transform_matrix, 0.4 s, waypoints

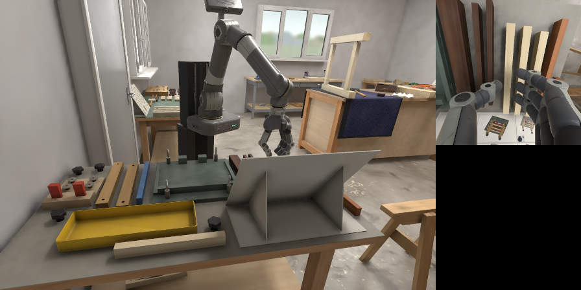R 568 -41 957, 2 5 -100, 47 88 5, 26, tips 0 -25 176, 30 24 178, 0 24 178, -30 24 178. Base. Camera 1101 -826 1353, -71 60 -37, 64 77 3
matrix: -0.883 0.469 0.024 0.568 0.469 0.882 0.046 -0.041 0.000 0.052 -0.999 0.957; gripper: 0.026; thumb: 0.000 -0.025 0.176; index: 0.030 0.024 0.178; middle: 0.000 0.024 0.178; ring: -0.030 0.024 0.178
base: 0.000 0.000 0.000

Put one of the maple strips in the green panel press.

matrix: -0.883 0.469 0.024 0.568 0.469 0.882 0.046 -0.041 0.000 0.052 -0.999 0.925
